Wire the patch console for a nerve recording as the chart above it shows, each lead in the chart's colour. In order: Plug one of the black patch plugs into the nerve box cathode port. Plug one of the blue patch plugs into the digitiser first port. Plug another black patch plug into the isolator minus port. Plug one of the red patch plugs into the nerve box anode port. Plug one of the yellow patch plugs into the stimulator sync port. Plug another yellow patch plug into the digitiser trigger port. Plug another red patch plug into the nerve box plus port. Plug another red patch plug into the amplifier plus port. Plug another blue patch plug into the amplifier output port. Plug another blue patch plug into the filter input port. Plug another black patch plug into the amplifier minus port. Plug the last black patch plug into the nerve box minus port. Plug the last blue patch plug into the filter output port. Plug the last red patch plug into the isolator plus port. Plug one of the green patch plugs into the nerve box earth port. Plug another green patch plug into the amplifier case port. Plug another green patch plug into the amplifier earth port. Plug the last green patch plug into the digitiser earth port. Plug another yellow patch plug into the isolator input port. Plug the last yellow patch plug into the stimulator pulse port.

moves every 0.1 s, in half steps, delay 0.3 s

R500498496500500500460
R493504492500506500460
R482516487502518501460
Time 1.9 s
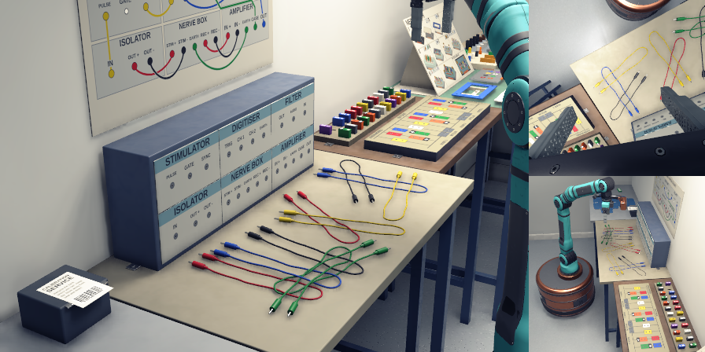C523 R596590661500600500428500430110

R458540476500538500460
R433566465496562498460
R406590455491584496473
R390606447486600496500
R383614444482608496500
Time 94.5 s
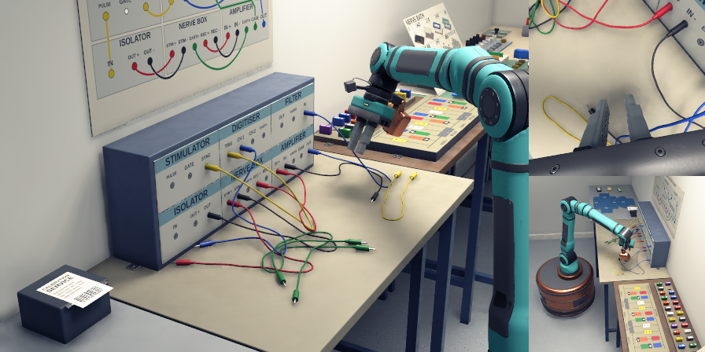C523 R560665677464589471435499576022

hold
R509504495
hold
hold
hold
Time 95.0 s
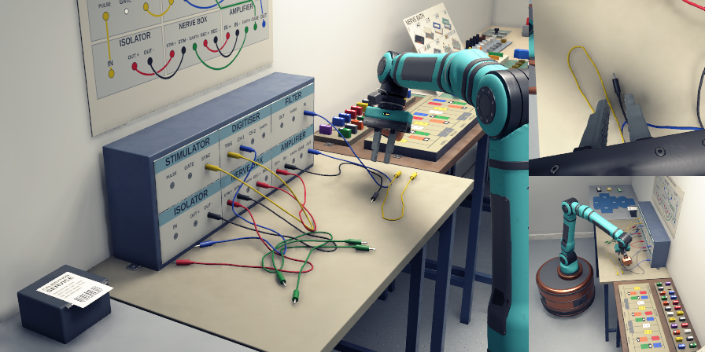C523 R573671674479589459411499546022

R490504482
R484516468
R479542459
R480568462
R486588474
R491590485
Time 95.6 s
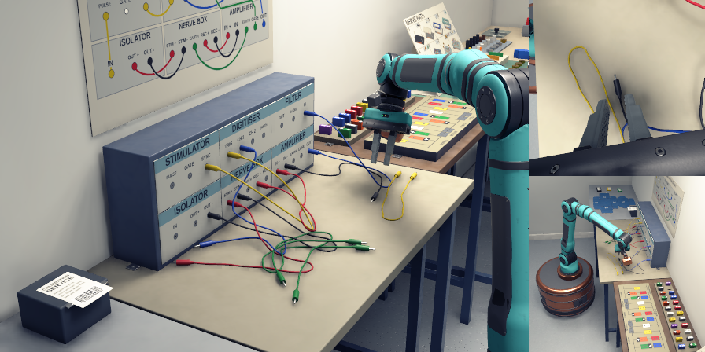C523 R572672673479589459411500545022

R497574492
R498552495
R500530496
R499512497
hold
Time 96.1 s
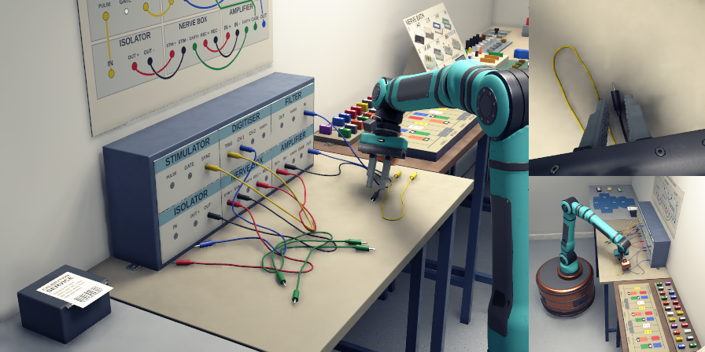C523 R570687668479589459411500545022

hold
hold
R501498498500500500478
hold
hold
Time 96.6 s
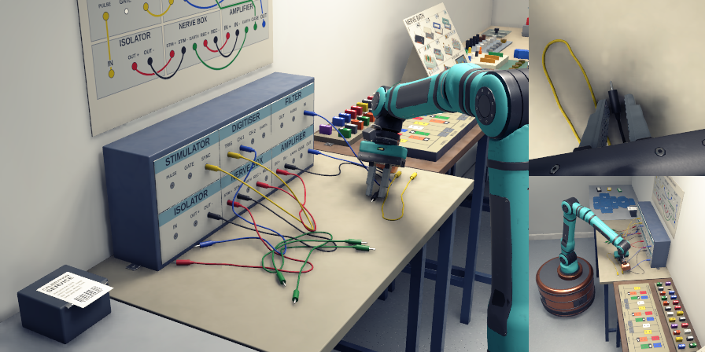C523 R569691668479589459411500545022

hold
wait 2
R499484497
R495470496500504500500
R481442493500516500500
R461418493500534500500
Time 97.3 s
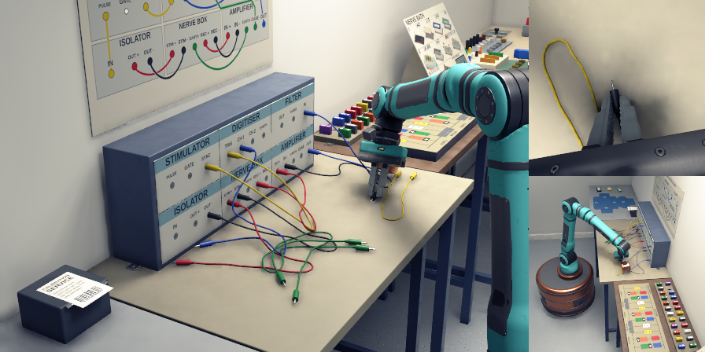C523 R569691668479589459411500545010

R430402490499562502500
R403402486499586502500
R376422482498610504500
R361446482498622504500
R356472482499628506500
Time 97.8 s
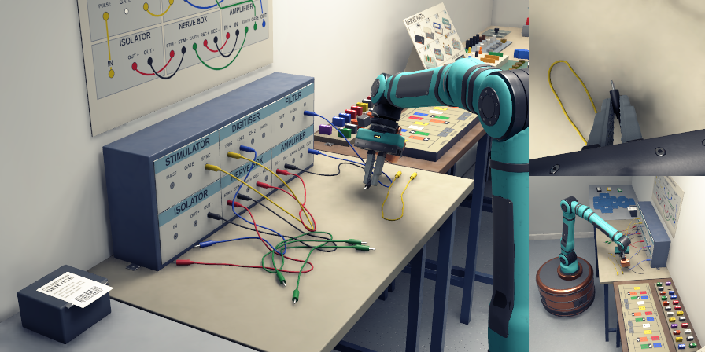C523 R566683667476589461416500554010

R360490484499628506500
R366508485502622505500
R373522488502614505500
R383532492502600505500
R392536501502582505500
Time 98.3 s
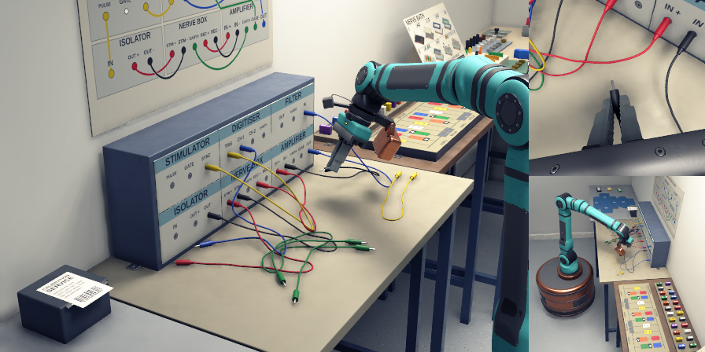C523 R539671664454588492483500599010

R411532507503560503500
R433526511
R458516509
R480506506502506501500
hold
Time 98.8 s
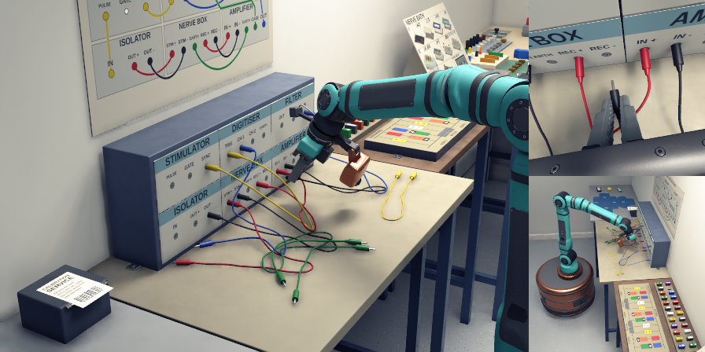C523 R517677663457587523547500588010

hold
hold
hold
hold
hold
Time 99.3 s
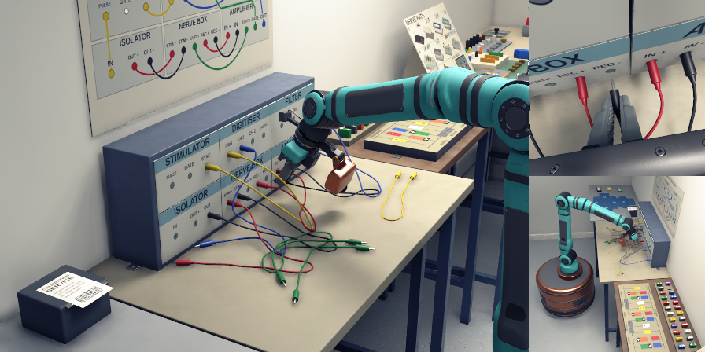C523 R511679664458587527553500585010

R502498501
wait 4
R495498502
R488498508
R482498510
R482496511
R480496510499500502500
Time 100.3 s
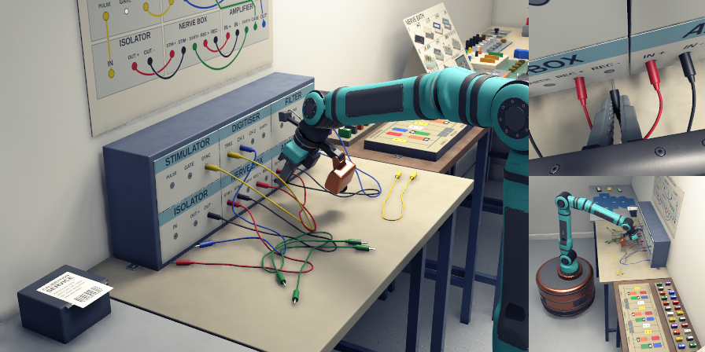C523 R511679665458587527553500585010

R479496512501500503500
R475498515502500505500
R475500515
R479500512503500503500
hold
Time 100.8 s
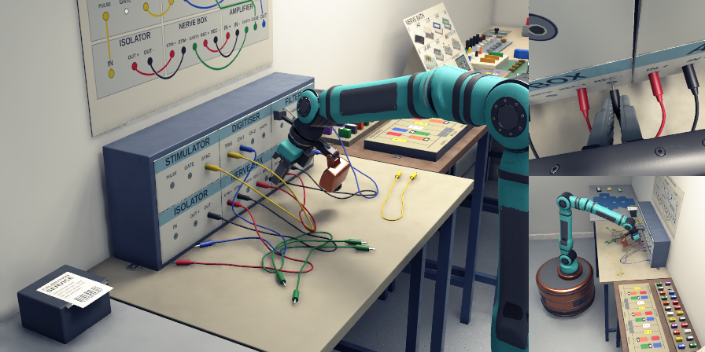C523 R508679667458587526553500585010

R495498502502500501500
R503496497500500500500
hold
R504496495
hold
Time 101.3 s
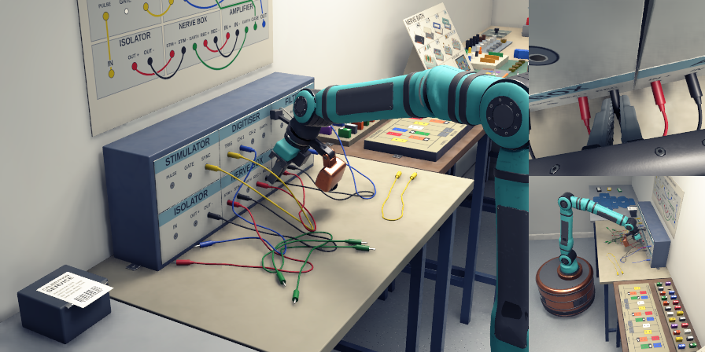C523 R506679668457587526553500585010

hold
hold
R503496497501500498512
hold
hold
hold
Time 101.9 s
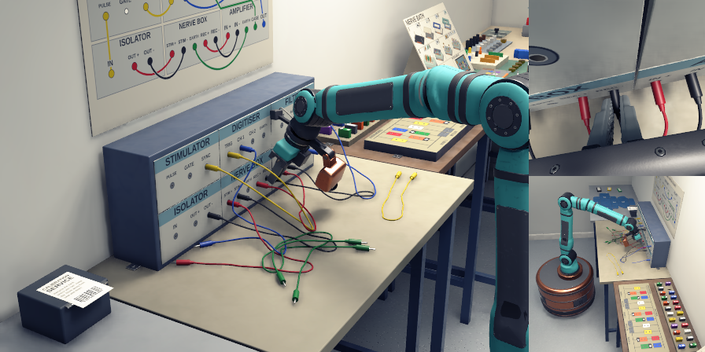C523 R506679668457587526553500585010

hold
R502492496
R507484490
R517470477498500499500
R528458458498498499500
R542448427495494496500
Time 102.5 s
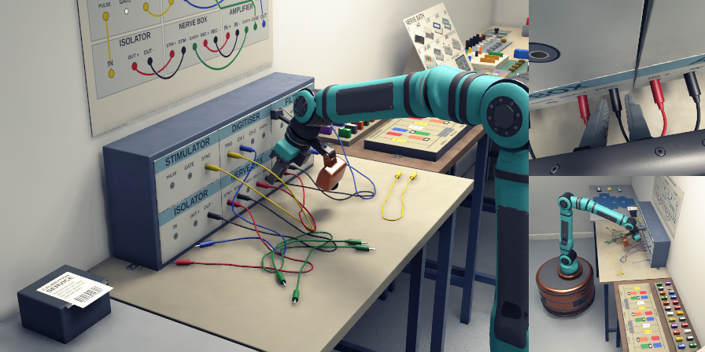C523 R506679668458587527553500585022

R553444395495492491500
R554446369494488489500
R546454352498484486500
R519468344504478486500
R489482338510472487500
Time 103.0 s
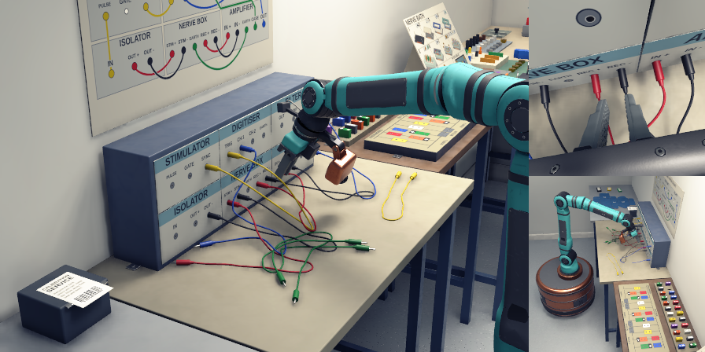C523 R512671659459588524551500586022

R456496337518466490500
R434506337524460491500
R418514343529458494500
R409520354530458496500
R400530379533460500500
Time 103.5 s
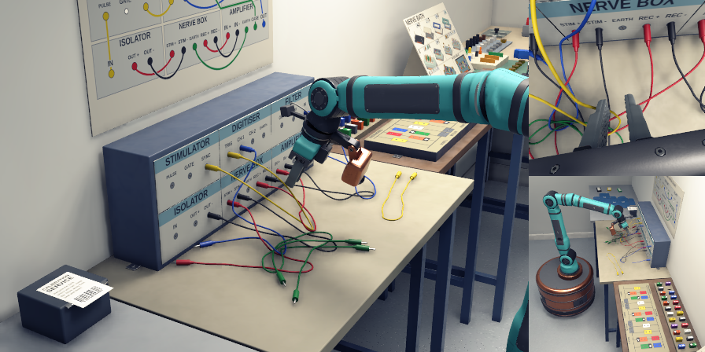C523 R515665629464590522538493592022

R390540405535464501500
R384548440534468503500
R388552470531474503500
R402548503525482503500
R418540526518488504500
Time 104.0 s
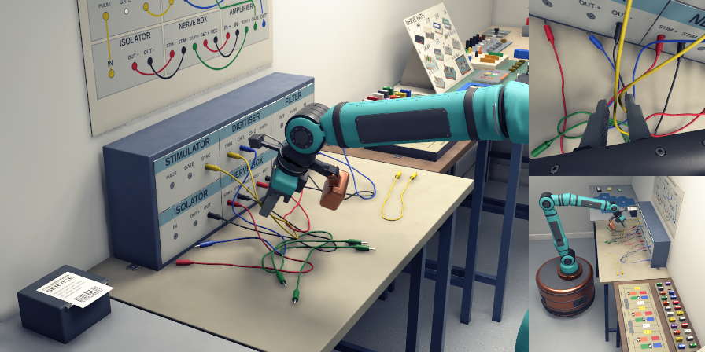C523 R498670602459586531512472595022

R439530536512494503500
R458522534
R478512525504498502500
hold
hold
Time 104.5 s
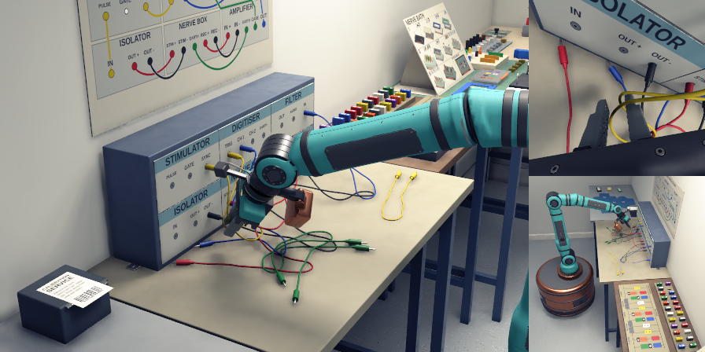C523 R480679602454579540502456590022

hold
hold
R504496500
R512488499
R523474493
R533464491
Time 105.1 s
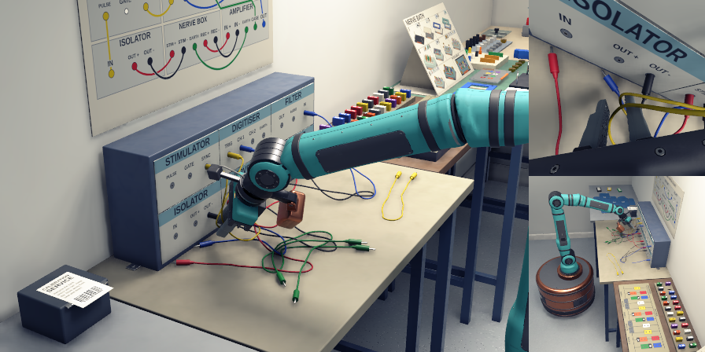C523 R477680605453578541502454589022

R535462492
R529468494
R520480496
hold
hold
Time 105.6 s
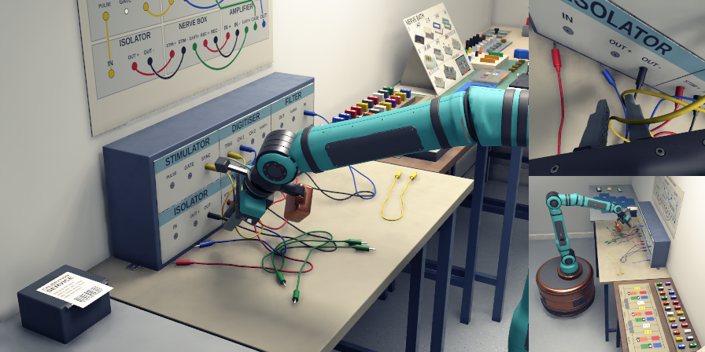C523 R481676604453578541501455589022

hold
R510496507496504500538
R517492516489508499500
R530490531480514500500
R541490545471520500500
R548490553464524501500
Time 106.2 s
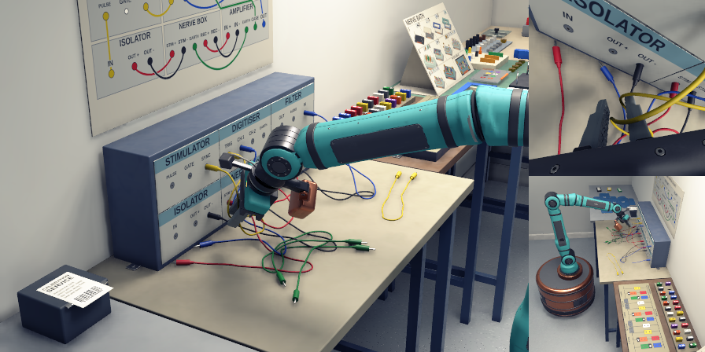C523 R483674603453578540502455589024

R549488556464524501500
R544490547468520503500
R534492536477516503500
R521494521486510502500
hold
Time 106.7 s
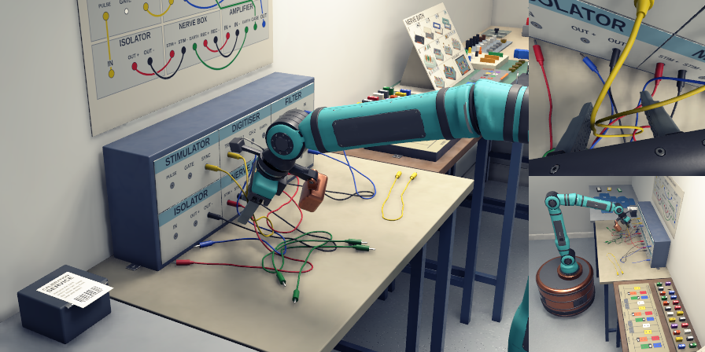C523 R490672612457585531513472595060

hold
hold
hold
R511492494
R524486487
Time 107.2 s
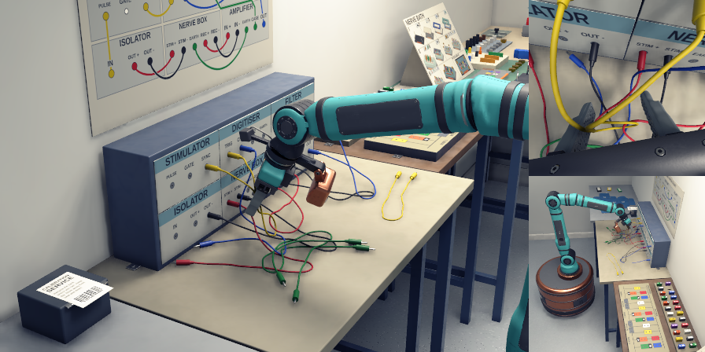C523 R494672617459588525520483596060

R540476475499500497500
R554468463
R561466458
R565464455
R555468462501502498500
R545474470
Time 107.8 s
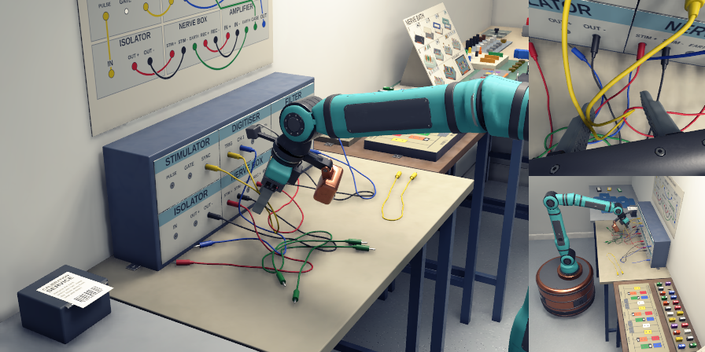C523 R499669614459588524520483596060

R526484481
R516492490498500499500
hold
hold
hold
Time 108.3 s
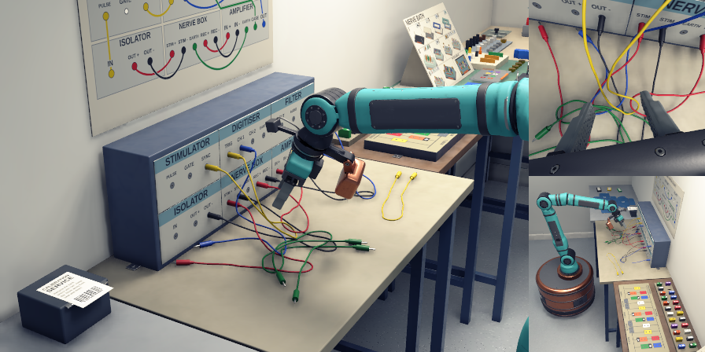C523 R509664607460588525521482596060

hold
R489500486504496500460
R476504471507492499460
R451512449513482500460
R430520432520476500477
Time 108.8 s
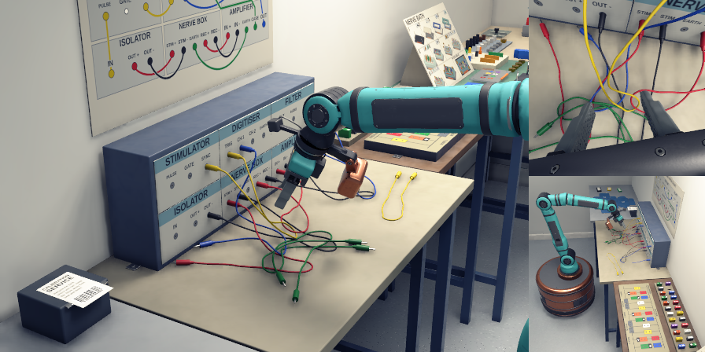C523 R510663607460589524521483596056

R408534433526470501500
R394548442528468502500
R393558468528472502500
R400562493525478503500
R418556520521488503500
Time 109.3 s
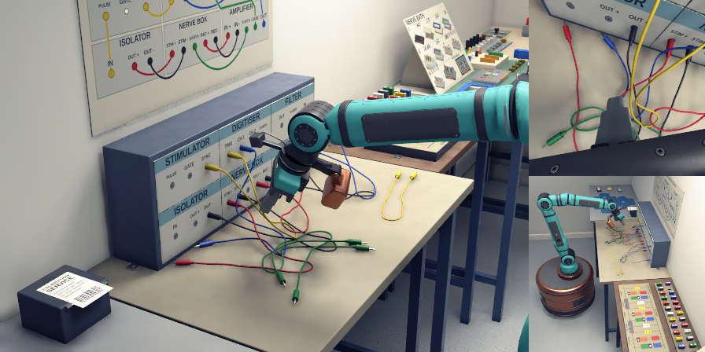C523 R500666598458586528510474596000

R435548541516496503500
R451540554512502503500
R461532557508506502500
R471524548505506503500
R481516537
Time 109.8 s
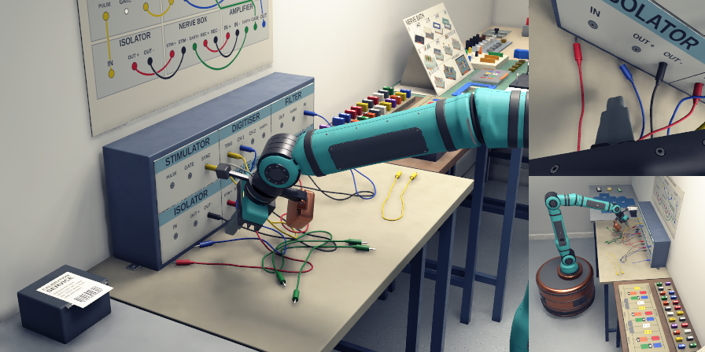C523 R481678597453580536498458591000

R490508522
R497504512502502501500
hold
R502498501
hold
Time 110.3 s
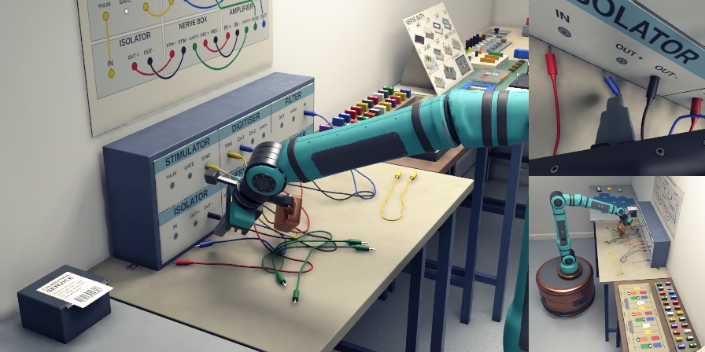C523 R475683605453579540501455589000

hold
R499502506
R497508512
R492516523
R486524531
R485526533
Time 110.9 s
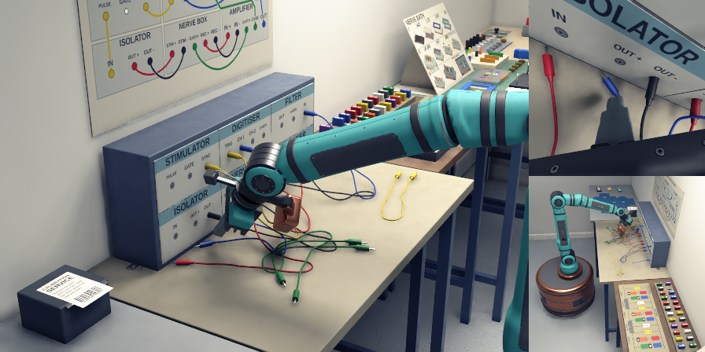C523 R475683606453578541501455589000

R485528528
R488522521
R492514512
R495508506
hold
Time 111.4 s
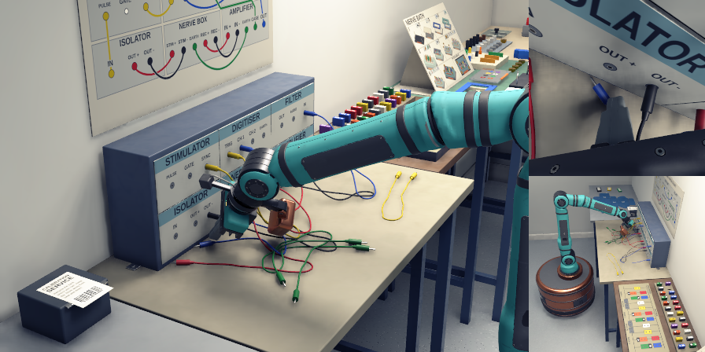C523 R472688612453578541501455589000

hold
hold
hold
R505504489
R509504480
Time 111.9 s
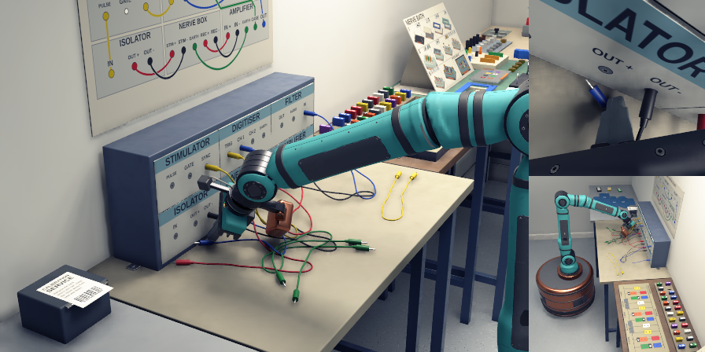C523 R471689613453578541502454589000

R515504463
R523502451
R525496446494498499500
R528488449486500498500
R527468462468508498500
